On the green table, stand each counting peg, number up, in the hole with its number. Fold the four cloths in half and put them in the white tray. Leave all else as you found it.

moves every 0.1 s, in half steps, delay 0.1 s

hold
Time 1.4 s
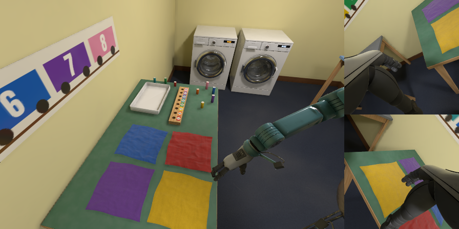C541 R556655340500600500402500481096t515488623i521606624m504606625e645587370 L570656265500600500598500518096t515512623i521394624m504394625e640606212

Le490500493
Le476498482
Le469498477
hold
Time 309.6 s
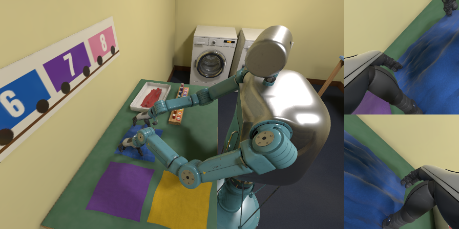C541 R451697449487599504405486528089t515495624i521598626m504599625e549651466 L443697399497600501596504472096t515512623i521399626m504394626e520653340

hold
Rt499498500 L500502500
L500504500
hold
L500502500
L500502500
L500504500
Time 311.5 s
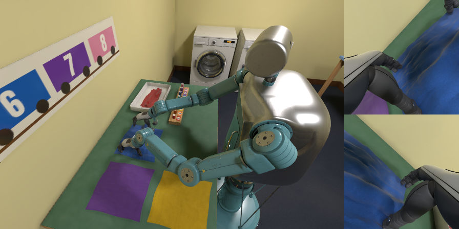C541 R451697449487599504405486528088t515495624i521598626m504599625e549651466 L441699400497600501596503472096t515510624i521401626m504398626e519651342

L494504501i500503499m500503499
L494504501t500491501i500503500m500504500
L494502501t500490501i500503500m500505500
L494504501i500504500m500505500
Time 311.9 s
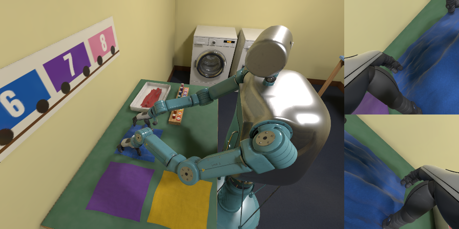C541 R451697449487599504405486528088t515495624i521598626m504599625e549651466 L440699400497600501596503471092t515510623i521405625m504402625e518651343

L494504501t500491501m500505500
L494504501t500497501i500504500m500505500
L492504503t501491501i500502500m500502500
L494504501t501485502i500505501m500502500
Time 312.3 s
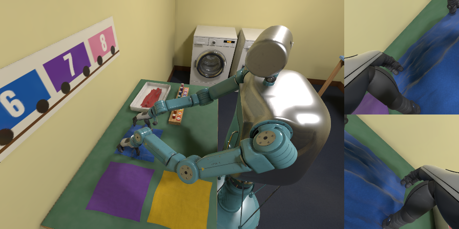C541 R451697449487599504405486528089t515495624i521598626m504599625e549651466 L439699401497600501596503472082t514506624i521410625m504409625e518650344

Rt500498500 Lt501480502i500507501m500503500
Lt501482501i500507500
Lm500503500
L498502501500500500500t501501500i500496499m500501500
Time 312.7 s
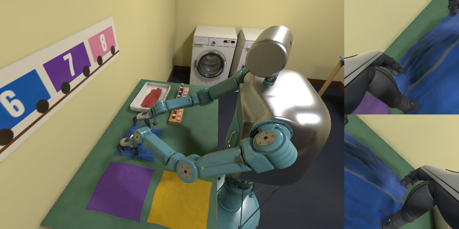C541 R451697449487599504405486528089t515494624i521598626m504599625e549651466 L439699401497600501596503471069t514498625i521416626m504411625e517649344

Lt501495500i500500499m500504500
Lt501491500i500505500m500506500
Lt501487500i500509500m500506500
Rt500500501 Lt501487499i500508499m500506499
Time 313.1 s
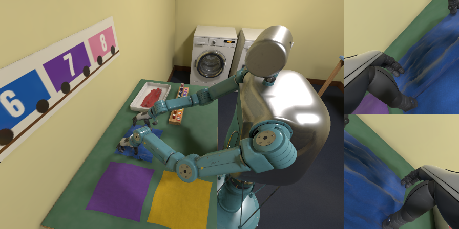C541 R451697449487599504405486528089t515494624i521598626m504599625e549651466 L439699401498600501596502471062t515494625i521418625m504415625e517649345

Lt500501499i500494500m500497500
Lt500510499i500487500m500492500
Lt500513500
R500502500 Lt500512500
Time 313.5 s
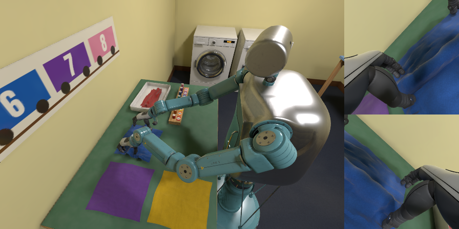C541 R451697449487599504405486528089t515495625i521598626m504599625e549651466 L439699401498600501596503471058t515489624i521417625m504416625e517649344

Rt500500499
Lt500506499
Lt500503499
Rt500501500i500499500m500499500 Lt500501500i500502500m500502500
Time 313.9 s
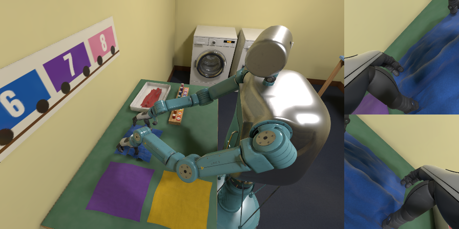C541 R451697449487599504405486528089t515494624i521598626m504599625e549651466 L439699401498600501596503471073t515499624i521411625m504411625e517649344

R502500499t500504501 L500500500t500494500i500506500m500505500
R504500500t500503501 L500498500502500503500
R504500500501500502500 L502498499501500506500t500493500i500504500m500504500
R504500500500500504500t500505501i500498501m500499500 L502498499503500508500t500493500
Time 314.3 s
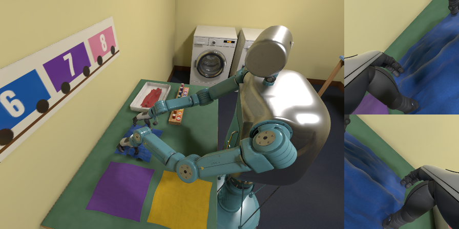C541 R451697449487599504405486528086t515496625i521597626m504598625e550651467 L439699401496600502596504472065t515496624i521416625m504416625e518650343

R506500499501500506500t500502500i500497500m500496500 L502496499503500512500t500497500i500502500m500501500
R506500499501500506500t500503500m500495500 L502496499503500512500t500493501i500505500m500502500
R506502499503500505500m500495500 L502496499503500512500t500497500i501500500m500501500
R506502499501500506500t500504500i500497500m500495500 L503498498503500512500t500498500
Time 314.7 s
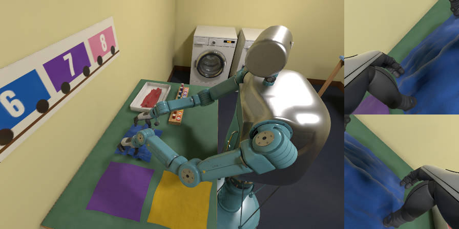C541 R452697448483598505406482528080t515499625i521594626m504595625e552653468 L439698401489599503595511472058t515491624i521418625m504417625e520653341

R506502499t500503500m500495500 L504498500505500511500i500498500m500499500
R506502499500500504500t500504500i500495500m500495500 L503498501504500510500
R504502500502500503500m500495500 L503498501503500508500
R504504500502500503500t500504500i500496500m500495500 L502500499501500506500
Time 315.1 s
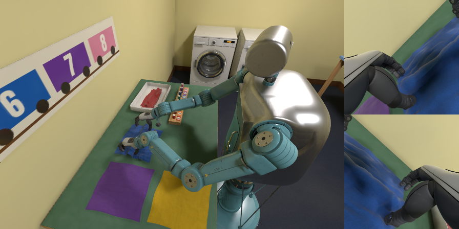C541 R454696448480598506406479528072t515503625i521591626m504589625e554654468 L440697401481598506594520472057t515489624i521418625m504417625e523656338

R504504500t500508500i500497500m500495500
R506504499t500509500i501495500m500495500 Lt500498500i500502500m500501500
R504504500t500508500i501497500m500496500 L500502500t500497500
R504504500t500504500i500496500m500496500 L502502499t500499500i500501500
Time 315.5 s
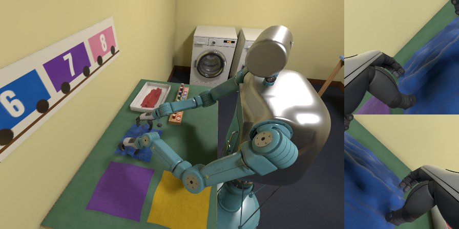C541 R455696448479598506407478528060t515509625i521585626m504582625e555656469 L440697401478597507593523472056t515489624i521418625m504417625e524657338

Ri500496500m500497500 L504502500t500499500
R503504501t500503500i500496500m500496500 L504502500t500495500i500503500m500502500
R504504500t500503500i500496500m500496500 L506502499t500497500i500504500m500504500
R506504499t500505500i500495500m500496500 Lt500496500i500505500m500505500
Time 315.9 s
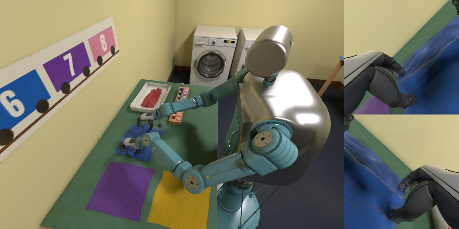C541 R456697448479597506407478528052t515512625i521581626m504578625e556656469 L441697400478597506593523472051t515485624i521420625m504419625e524658337

R504504500i500495500m500496500 L503502498t500496500i500505500m500505500
R503504498t500504500i500494500m500496500 L504502500t500496500i500505500m500505500
R503504498t500504500i500494500m500496500 L506502499i500505500m500505500
R504506500t500505500i500494500m500496500 L504502500t500497500i500504500m500505500
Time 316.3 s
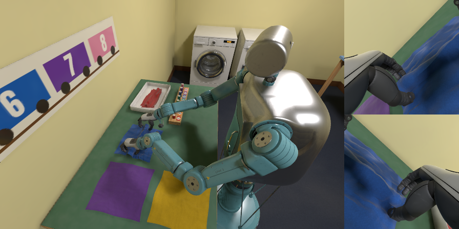C541 R457697447479597506407478528044t515516625i521575626m504573625e556656469 L442697400478597506593523472042t515482624i521426625m504424625e525658337

R504506500t500505500i500495500m500497500 L503502498t500497500i500504500m500505500
R504506500t500505500i500495500m500496500 L503502498t500497500i500504500m500505500
R504506500t500506500 L504502500t500497500i500504500m500505500
R504506500t500506500i500496500m500496500 L504502500t500497500i500504500m500505500
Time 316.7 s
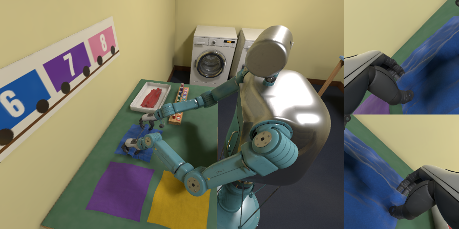C541 R458697447479597506407478528033t515520625i521568626m504569625e557657469 L443698400478597507593523472032t515477624i521431625m504431625e525659336

R504506500t500506500m500497500 L504502500t500497500i500504500
Rt501506500i500496500m500496500 L504502500t500497500i500504500m500504500
R503506501t501507500m500496500 L503502498t500497500i500504500m500503500
R504506500t501507500i500496500m500496500 L503502498t500497500i500504500m500504500
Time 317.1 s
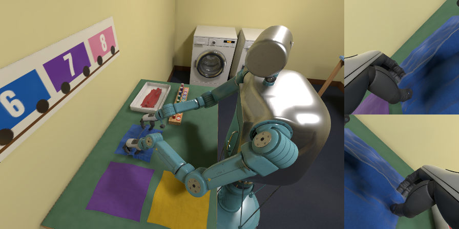C541 R459697446479597506407478528025t514525625i521564626m504564625e558658470 L444698399478597507593523472023t515474624i521436625m504436625e526659335

R504506500t501508500i500493500m500495500 L503502498t500497500i500505500m500505500
R504506500t500508499m500495500 L504502500t500497500i500505500m500505500
R504506500t500509499i500493499m500495500 L504502500t499497500i500505500m500505500
R503506501t500508499i500493499m500494500 L504502500t499497501i500505500m500505500
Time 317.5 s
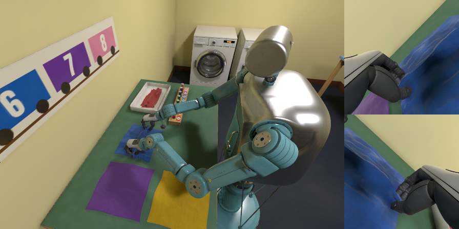C541 R460697446479597506407478528012t515531625i521558626m504559626e559658470 L445698399478597507593523472014t516470624i521441625m504441625e527660335

R503504501i500494500m500494500 L503504498t500497501i500505500m500505500
R503504501t500506500i500495500m500494500 L503504498t500496500i500505500m500505500
Rt500506499i500494498m500494499 L503504498t500495500i500506500m500505500
Rt500507499m500493498 Lt500494500i500506499m500505500
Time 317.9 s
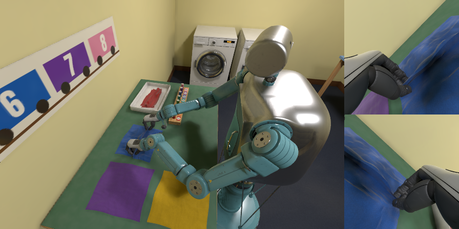C541 R461698446478597507407478528001t515537625i521552626m504554627e559659470 L446698399478597507593523472004t515466625i521447626m504447625e527660334

Rt501507498i499494498m500496498 Lm500505500
Rt501512496i498491497m500496498 Lt500493499i500503499
R500504500t502517494i498487495m501494497 Lt500492498i500507498m500504498
Lt501487496i499510496m500506497
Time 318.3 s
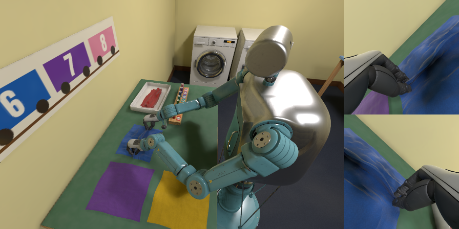C541 R461698446478597506407477528000t515537625i521551626m504551626e559659470 L446698399478597507593523472000t516464626i521449626m504450627e528661334

Lt501482494i498513495m500507496
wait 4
R502502499 L500502500
hold
R500500500 L500500500
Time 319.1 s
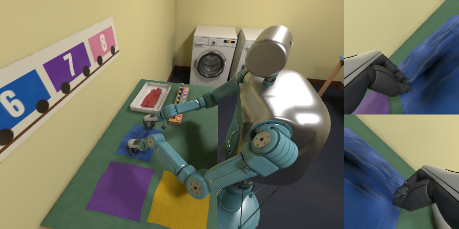C541 R461698446478597507407477528000t515538625i522551626m505551626e559659470 L446698399478597507593523472000t515464625i520450626m503450627e528661334

R500498500 L500498500
R500498500 L500498500
R500498500 L500498500
R500498500 L500498500
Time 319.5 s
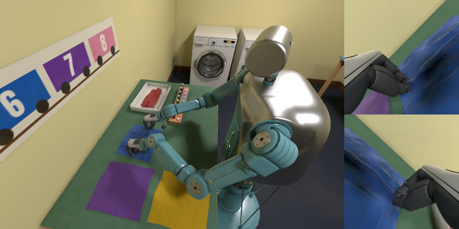C541 R461697446479597507407478528000t515538625i522550626m505551626e559659470 L446698399478597506593523472000t515464625i520450626m503450627e527661334

R500496500 L500498500
R500496500 L500496500
R500494500 L500494500
R500490500 L500490500
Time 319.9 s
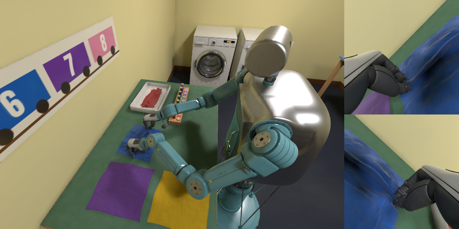C541 R461697446479597507407478528000t515538625i522550626m505550626e559659470 L446697399478597506593523472000t515464625i520450625m503450627e527660334

R500486500 L500486500
R500482500 L500482500
R500478500 L500476500
R500476500 L500474500
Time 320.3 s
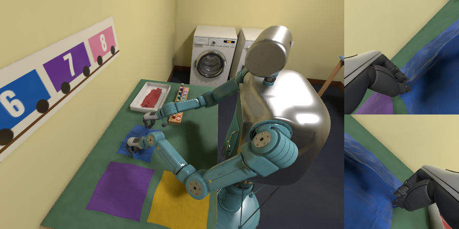C541 R461693446479597507407478528000t515538625i522550626m505550626e559658471 L446693399478597507593523472000t515464625i520450625m503450627e527660333

R499478498 L500476500
R500486500 L500486500
hold
hold
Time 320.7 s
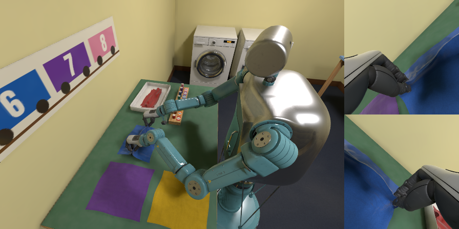C541 R461689446479597507407478528000t515538625i522550626m505550626e558657471 L446690399478597506593523472000t515464625i520450625m503450627e526659333

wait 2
R500496500 L498494501
R500490500501500502500 L498488501501500502500
R498478501500500504500 L498478501502500503500
R498468501500500504500e495492510 L500472500500500504500
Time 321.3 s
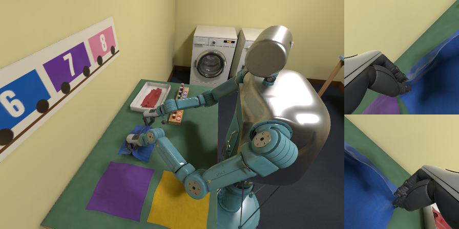C541 R461688446478597507407477528000t515538625i522550626m505550626e558657472 L446688399477597507593524472000t515464625i520450625m503450627e526659333

R498460501501500506500e493490511 L499464498501500506500
R498456501501498506500 L499458498501498506500
R499456498501498506500 L499456498501498506500e490490495
R497454499503500508500 L498456501501500506500
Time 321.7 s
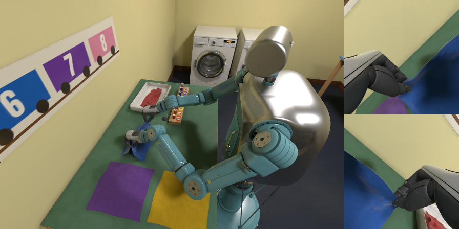C541 R460679446473596507408472527000t515538625i522550626m505550626e557656474 L445679399473596508592528473000t515464625i520450625m503450627e525659332

R494454501503500508500 L496456500503500508500
R490456504503500508500 L492458503503498508500
R483460506503498508500 L486460504503498508500
R474464507504498510500 L481464507503500508500
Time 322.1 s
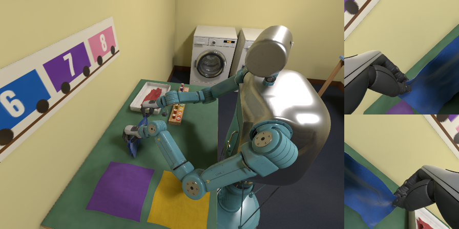C541 R459669447468594509409466526000t515538625i522550626m505550626e556654475 L444670399468594509591534474000t515464625i520450625m503450627e523657332

R468470509502498511500 L474468507502500511500
R464478511502500511500 L468474509502498511500e479480501
R461480510502500511500 L464478511502498511500e473472498
R460482511504498510500 L464480511504498510500e478476502
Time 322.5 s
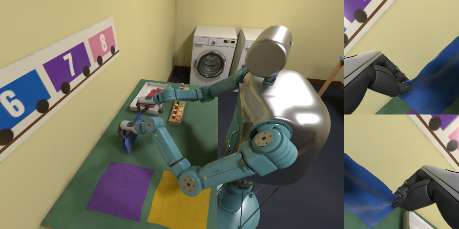C541 R451663449461591511412459525000t515538625i522550626m505550626e553651474 L438663401461591510588540476000t515464625i520450625m503450626e520653333

R461482513504498510500 L464480511504500510500
R461482513502498511500 L464482511502500511500
R460482511502500511500 L461482510503498512500
R460482511504500510500 L464482511505498511500
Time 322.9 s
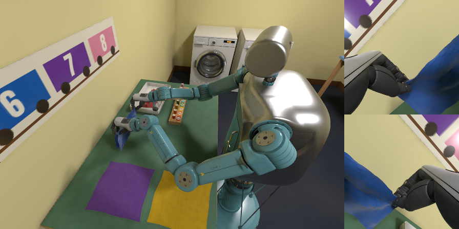C541 R441659452453588512415452523000t515538625i522550626m505550626e548647473 L428659404453588512585548478000t515464625i520450625m503451626e515648336

R460482511505498511500 L464480511504500510500
R462484512502498511500e485480498 L464480511502500511500
R466484510502498511500 L466482510502498511500
R470486509503500508500 L472486508503498508500
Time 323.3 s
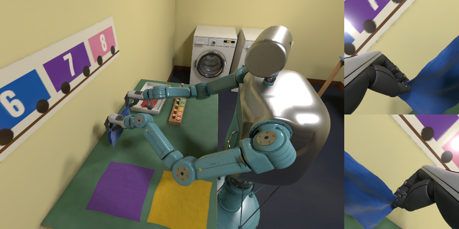C541 R433655454447584513419445520000t515538625i522550626m505550626e544642471 L420655406447584513581555479000t515464625i520450625m503451626e513645341

R478490507501500506500 L480490506501500506500
R486494504 L488494503
L494498501501500502500
hold
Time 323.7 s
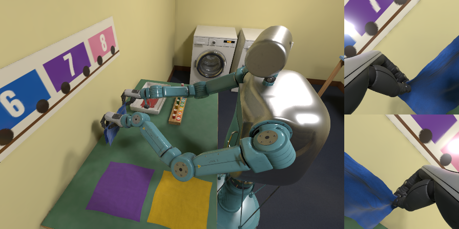C541 R429653455445582514420443520000t515538625i522550626m505550626e543641470 L417653407445582514579557480000t515464625i520450625m503451626e512643342

hold
hold
hold
B500496500
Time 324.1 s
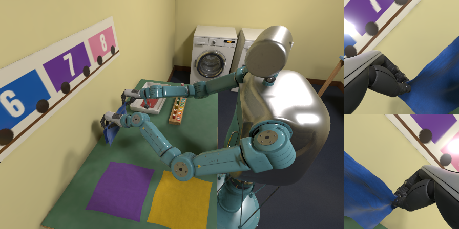C541 R429653455445582514420443520000t515538625i522550626m505550626e543641470 L417653407444582514579558480000t515464625i520450625m503451626e512643342

B500488500
B501478500
B501469500
B501460499
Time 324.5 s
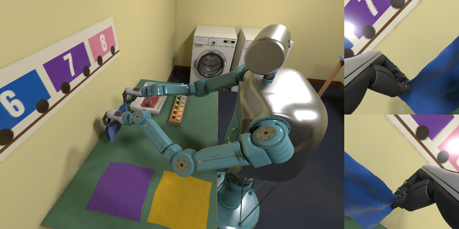C541 R431653461445582514420443520000t515538625i522550626m505550626e544641475 L418653413444582514579558480000t515464625i520450625m503451626e513643347

B501453499
B501447500
B502442500
B502438500
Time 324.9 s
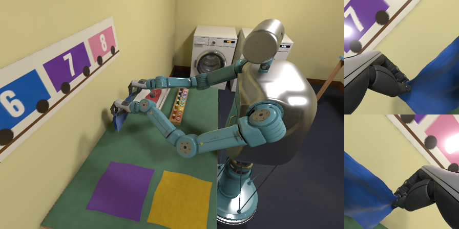C541 R436653483445582514420443520000t515538625i522550626m505550626e548641495 L423653435444582514579558480000t515464625i520450625m503451626e518643367

L501500502 B502435499
B502433499
B502433499
B502434500
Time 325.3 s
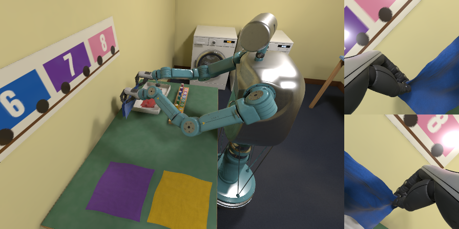C541 R442653512445582514421443520000t515538625i522550626m505550626e555641523 L430653464444582514579558480000t515464625i520450625m503451626e524643396

B502436500
B501440500
B501445499
B501450499
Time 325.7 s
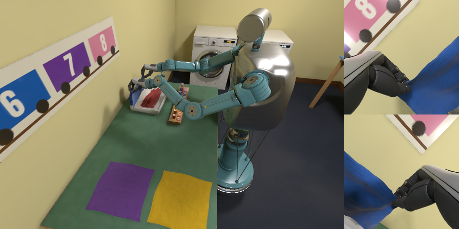C541 R448653540445582514420443520000t515538625i522550626m505550626e561641551 L436653492444582514579558480000t515464625i520450625m503451626e530643424

B501457500
B501465500
B501474500
B501483500
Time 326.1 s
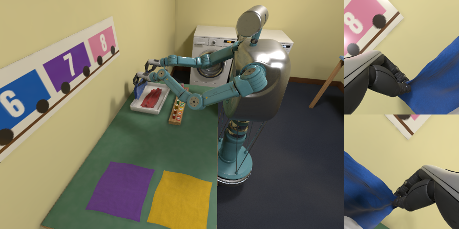C541 R453653559445582514421443521000t515538625i522550626m505550626e566641573 L440653511444582514579558480000t515464625i520450625m503451626e535643446

B500492500
hold
hold
hold
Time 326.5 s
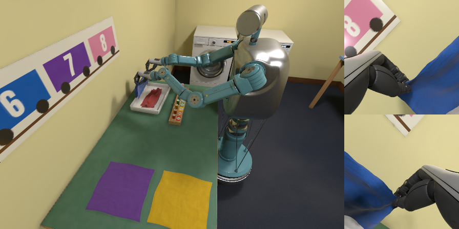C541 R453653561445582514421443520000t515538625i522550626m505550626e567641575 L441653512444582514579558480000t515464625i520450625m503451626e535643448

hold
hold
hold
hold
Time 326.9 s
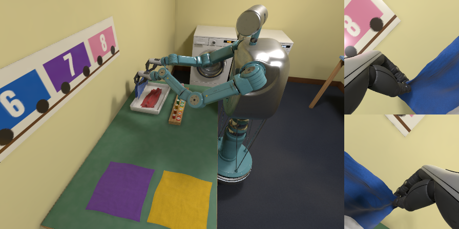C541 R453653561445582514421443520000t515538625i522550626m505550626e566641575 L441653512444582515579558480000t515464625i520450625m503451626e535643447

hold
hold
hold
R500504500 L500502500
R500506500 L500506500
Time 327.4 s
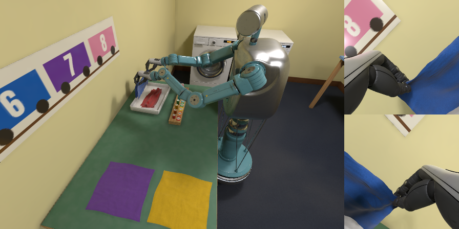C541 R453653561445582514421443520000t515538625i522550626m505550626e566641575 L441653513444582515579558480000t515464625i520450625m503451626e535643448

R498512501 L498514501
R497518499 L497520499
R497524499 L497524499
R496528500 L497526499
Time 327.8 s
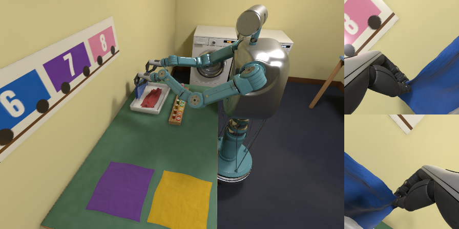C541 R453657561445582514421443521000t515538625i522550626m505550626e567642574 L440656512444582514579558480000t515464625i520450625m503451626e536644448

R497528502 L496528500
R497528502 L496528500
R494526502 L494528502
R489524502 L490526504
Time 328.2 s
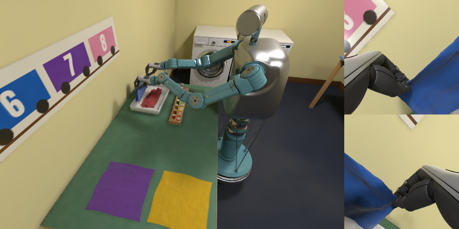C541 R452663561445582514421443520000t515538625i522550626m505550626e567643573 L439662513444582514579558480000t515464625i520450625m503451626e537645449

R483518504 L484518505
R478512507 L477510505
R474506507 L474506507
R474502507 L474504507
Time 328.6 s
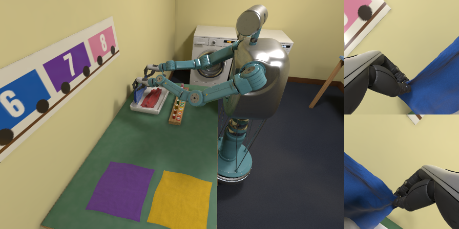C541 R448666562445582514420443520000t515538625i522550626m505550626e565641570 L435666514444582515579557480000t515464625i520450625m503451626e536643452

R477502505 L475500506
R480500506 L480500506
R485500502 L486502504
R492500503 L491500501
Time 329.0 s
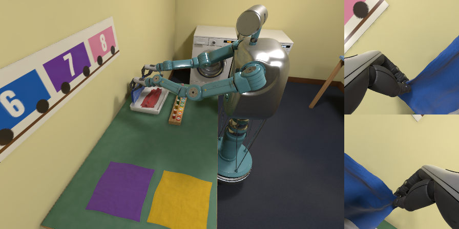C541 R443666563445582514421443520000t515538625i522550626m505550626e561636565 L431666515444582515579557480000t515464625i520450625m503451626e534637458

hold
R498500501 L500500500
hold
R500500500
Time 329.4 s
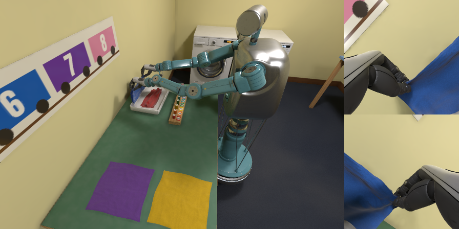C541 R442666563445582514421443520000t515538625i522550626m505550626e560634564 L430667515444582515579558480000t515464625i520450625m503451626e534636459

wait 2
R498504501 L498502501
R498508501 L497506502500498500500
R497512499 L497512502e496486509
R497518499501498502500 L497518499e494486506
